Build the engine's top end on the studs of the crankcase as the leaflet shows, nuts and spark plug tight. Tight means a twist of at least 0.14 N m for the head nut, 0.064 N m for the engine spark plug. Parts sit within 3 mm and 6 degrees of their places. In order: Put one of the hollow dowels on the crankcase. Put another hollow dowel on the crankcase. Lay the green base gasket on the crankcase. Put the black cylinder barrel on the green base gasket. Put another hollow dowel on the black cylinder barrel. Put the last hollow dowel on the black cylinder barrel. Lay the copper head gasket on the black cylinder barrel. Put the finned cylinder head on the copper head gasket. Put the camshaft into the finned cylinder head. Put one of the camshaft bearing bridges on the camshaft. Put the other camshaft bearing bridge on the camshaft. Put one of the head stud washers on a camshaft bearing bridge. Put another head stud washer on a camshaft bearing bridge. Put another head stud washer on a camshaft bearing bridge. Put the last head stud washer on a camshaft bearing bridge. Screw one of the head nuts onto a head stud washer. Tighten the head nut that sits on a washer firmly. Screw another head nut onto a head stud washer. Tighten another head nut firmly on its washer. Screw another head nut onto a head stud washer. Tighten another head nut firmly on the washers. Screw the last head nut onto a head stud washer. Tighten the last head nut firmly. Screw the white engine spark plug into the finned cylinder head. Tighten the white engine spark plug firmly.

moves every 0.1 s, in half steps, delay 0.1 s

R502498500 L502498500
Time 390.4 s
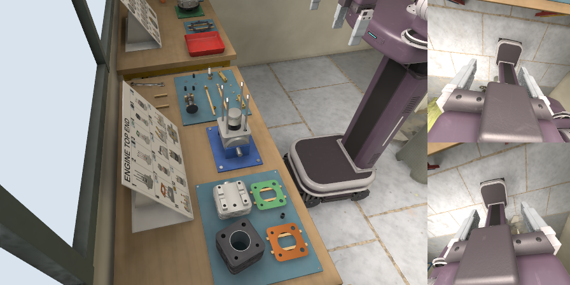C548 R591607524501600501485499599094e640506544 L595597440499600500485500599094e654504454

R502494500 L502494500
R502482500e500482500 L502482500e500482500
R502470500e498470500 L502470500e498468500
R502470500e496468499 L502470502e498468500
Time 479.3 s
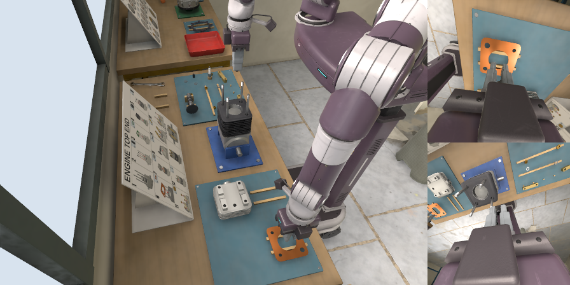C548 R519621438500600501493499600011e553508461 L550684325500600499402500479014e560559338

R512526485
R505528495
R504520501
R503508503
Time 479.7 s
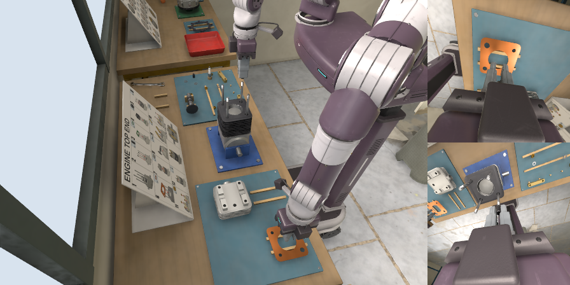C548 R522625433500600501492499600011e552510457 L550684325500600499402500479014e560559338

hold
hold
hold
hold
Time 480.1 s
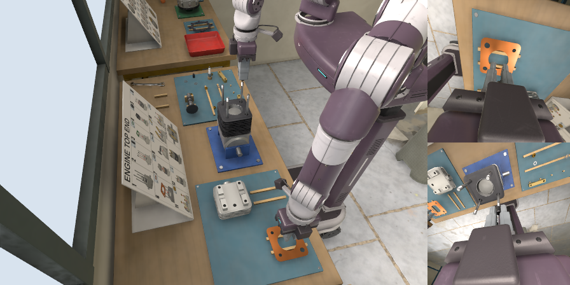C548 R522626433501600501492499600011e552510457 L550684325500600499402500479014e560559338

hold
hold
hold
R501498504
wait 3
R502502501
hold
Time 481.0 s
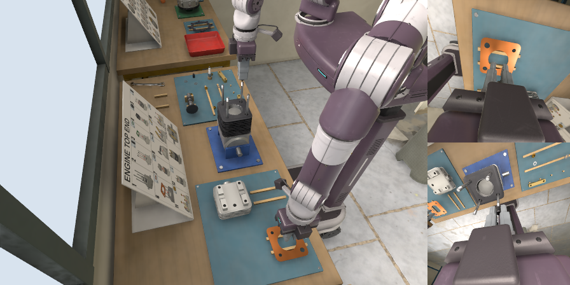C548 R522626434501600501492499600011e552510457 L550684325500600499402500479014e560559338

R501504502
R501506502
R503508503
R502506501
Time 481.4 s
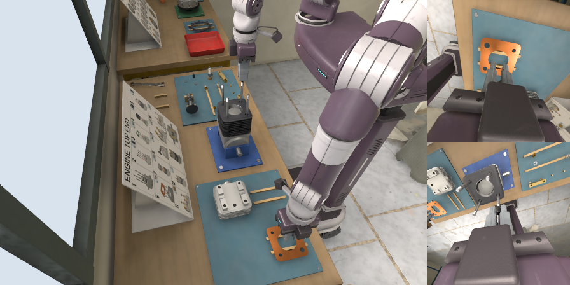C548 R522627433501600501492499600011e551511456 L550684325500600499402500479014e560559338

R501504502
R501502502
hold
R501500502
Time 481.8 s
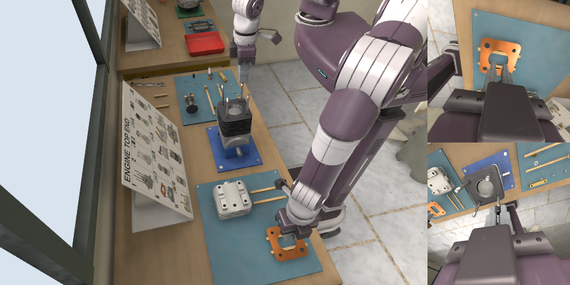C548 R522629433501600501492499600011e550512456 L550684325500600499402500479014e560559338

hold
hold
R501506502
R501514502
R501528502
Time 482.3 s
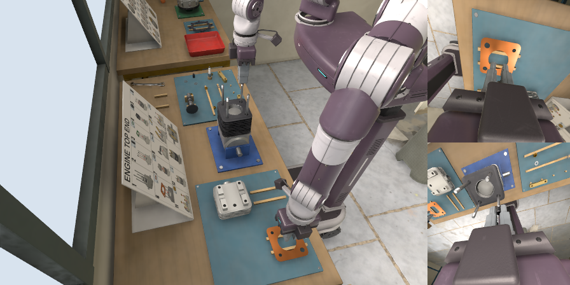C548 R522630433501600501492499600011e550512455 L550684325500600499402499479014e560559338

R501542502
R501552502
R501556502
R501554502
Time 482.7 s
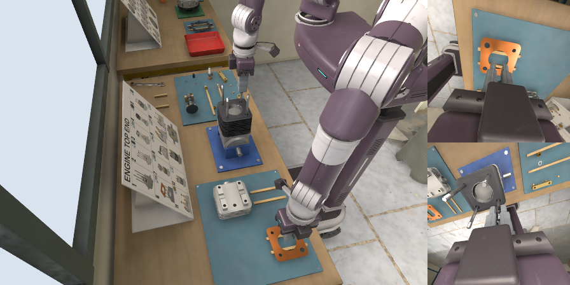C548 R522640433501600501492499600011e545518451 L550684325500600499402499479014e560559338

R501546502
R501534502
R501522502
R501512502
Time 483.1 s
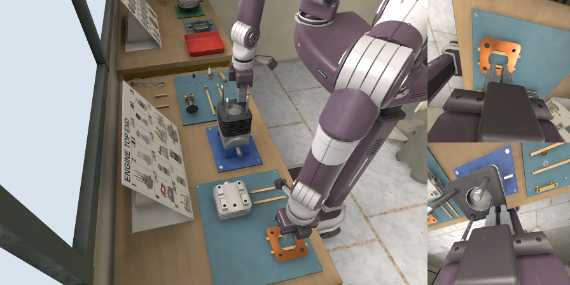C548 R522649433501600501492499600011e540525447 L550684325500600499402499479014e560559338

R501506502
R501502502
hold
hold
R501500502500500500511
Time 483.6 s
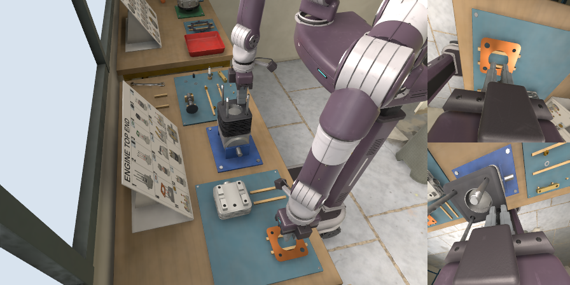C548 R522651433501600501492499600011e539527446 L550684325500600499402499479014e560559338

hold
hold
hold
R503492503
R503480503
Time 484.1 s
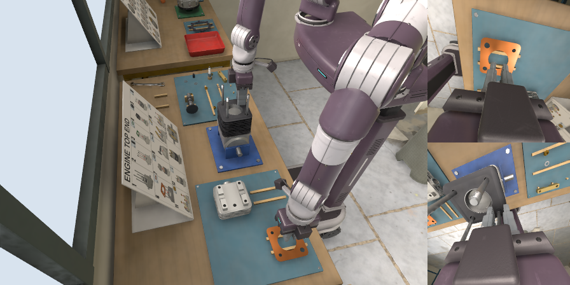C548 R522651433501600501492499600022e538527446 L550684325500600499402500479014e560559338

R501460502
R501438502
R501416502
R501400502
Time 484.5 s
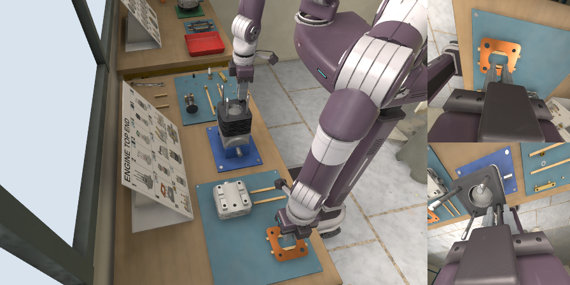C548 R522643433500600501492499600022e543521449 L550684325500600499402500479014e560559338

R500404508500500500503
R495420517
R485450533501500498500
R476486551
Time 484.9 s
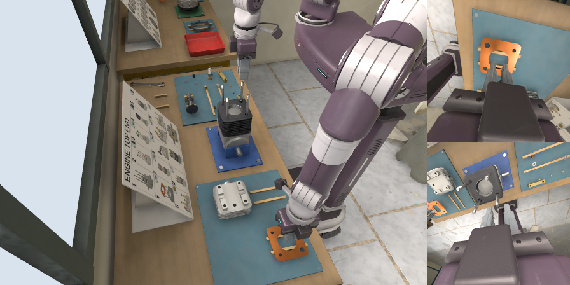C548 R522623435500600500492500600025e553509459 L550684325500600499402500479014e560559338

R468520570
R463542581500498500500
R462554587
R461556589
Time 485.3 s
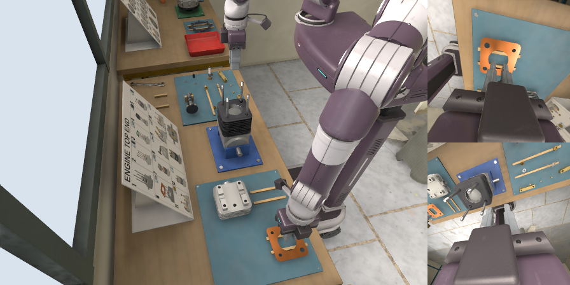C548 R515625448501600500492501600025e548510466 L550684325500600499402500479014e560559338

R461556591
R461556589
R461556589502498501500
R461554589
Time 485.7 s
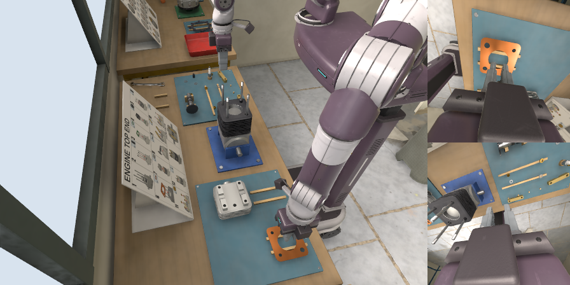C548 R506638466501600499491501600025e535517473 L550684325500600499402499479014e560559338

R461556591
R461556589
R461556589501498502500
R461556589
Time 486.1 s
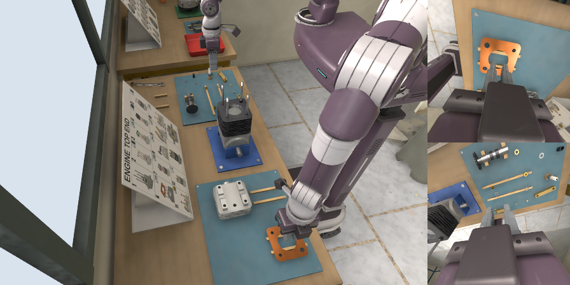C548 R497650485502600499491501600025e523528485 L550684325500600499402499479014e560559338

R461556589
R461556589
R461556589
R459556588
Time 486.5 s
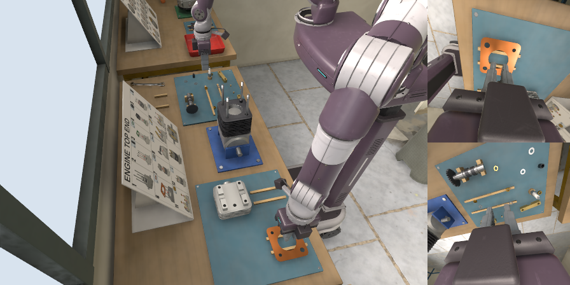C548 R489662503502600498490502599025e516541498 L550684326500600499402499479014e560559338

R462556587503498503500
R462556587
R463552583
R467546574
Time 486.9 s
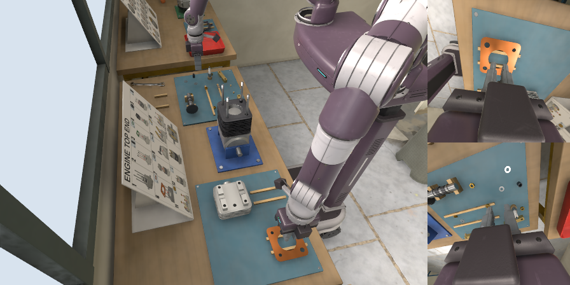C548 R480674522502600499489501599025e513557510 L550684326500600499402499479014e560559338

R476536558
R483524539
R492512521
hold
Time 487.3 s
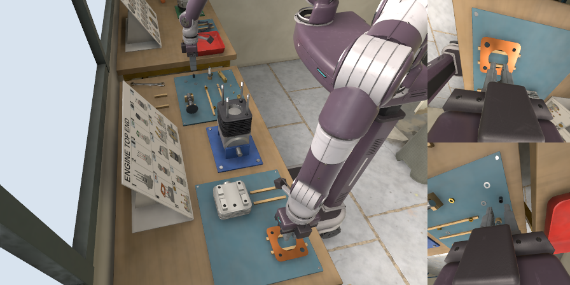C548 R474682534501600499489501599025e513570517 L550683326500600499402500479014e560559338

R501500502
R502500501500498500500
hold
hold
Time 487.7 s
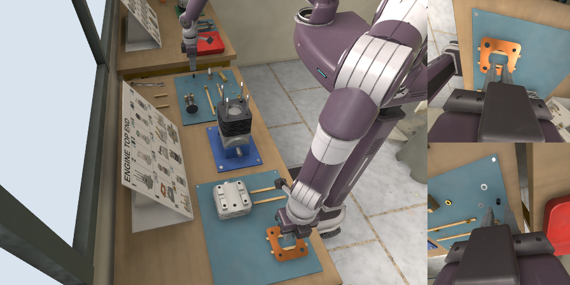C548 R473683535501600499488501599025e513572517 L550684326500600499402500479014e560559338

hold
hold
R501498498
hold
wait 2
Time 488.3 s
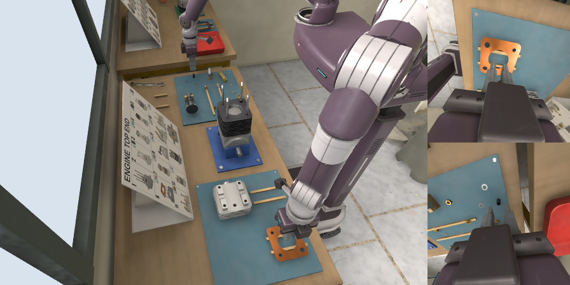C548 R473683535501600499488501599025e513572517 L550684326500600499402500479014e560559338

R502504501
R502514499
R502526499
R501536498
R500536500
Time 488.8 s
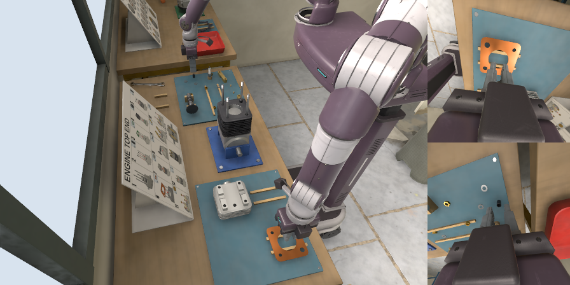C548 R473686535501600499488501599025e513575517 L550684326500600499402500479014e560559338

R502530501
R502518501
R502510499
hold
